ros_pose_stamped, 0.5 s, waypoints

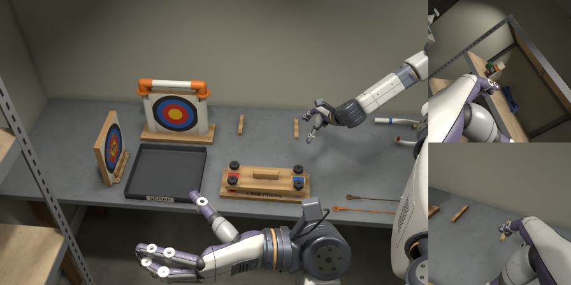R 433 -469 1003, 48 15 -86, 29 -96 0, 96, tips 15 -13 123, 24 105 124, 7 106 125, -10 40 65, -22 39 58. L 497 404 1553, 96 -26 9, -26 -97 0, 96, tips 15 12 123, 21 -106 124, 4 -106 125, -13 -107 122, -28 -104 102. Base. Camera 279 735 2091, 28 -66 -70, -93 -36 -4
right_pose: {position: {x: 0.4328, y: -0.4687, z: 1.0033}, orientation: {x: -0.955, y: -0.140, z: -0.258, w: 0.039}}
right_gripper: {position: 0.0960}
right_thumb: {thumb_x: 0.0148, thumb_y: -0.0128, thumb_z: 0.1228}
right_index: {index_x: 0.0236, index_y: 0.1053, index_z: 0.1244}
right_middle: {middle_x: 0.0068, middle_y: 0.1061, middle_z: 0.1253}
right_ring: {ring_x: -0.0095, ring_y: 0.0404, ring_z: 0.0647}
right_little: {little_x: -0.0217, little_y: 0.0391, little_z: 0.0583}
left_pose: {position: {x: 0.4971, y: 0.4039, z: 1.5535}, orientation: {x: 0.670, y: -0.087, z: 0.731, w: 0.097}}
left_gripper: {position: 0.0960}
left_thumb: {thumb_x: 0.0150, thumb_y: 0.0120, thumb_z: 0.1231}
left_index: {index_x: 0.0211, index_y: -0.1056, index_z: 0.1242}
left_middle: {middle_x: 0.0039, middle_y: -0.1062, middle_z: 0.1253}
left_ring: {ring_x: -0.0126, ring_y: -0.1069, ring_z: 0.1215}
left_little: {little_x: -0.0282, little_y: -0.1044, little_z: 0.1022}
base: {forward: 0.0000, left: 0.0000, turn_left: 0.000}

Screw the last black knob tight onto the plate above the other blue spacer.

right_pose: {position: {x: 0.4323, y: -0.5294, z: 1.0277}, orientation: {x: -0.958, y: -0.179, z: -0.219, w: 0.042}}
right_thumb: {thumb_x: 0.0149, thumb_y: -0.0129, thumb_z: 0.1232}
right_index: {index_x: 0.0237, index_y: 0.1063, index_z: 0.1241}
right_middle: {middle_x: 0.0068, middle_y: 0.1063, middle_z: 0.1253}
right_ring: {ring_x: -0.0095, ring_y: 0.0405, ring_z: 0.0664}
right_little: {little_x: -0.0207, little_y: 0.0391, little_z: 0.0592}
left_pose: {position: {x: 0.4979, y: 0.4041, z: 1.5529}, orientation: {x: 0.670, y: -0.086, z: 0.731, w: 0.097}}
